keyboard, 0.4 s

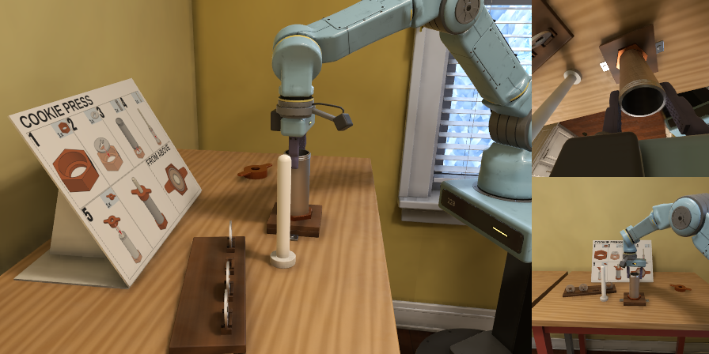R 54 256 829, 0 100 0, 29 0 96, 49. Base. Camera 1256, 0 33 95, 100 0 0

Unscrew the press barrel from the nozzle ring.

> d20 f1 w5 q50 x9
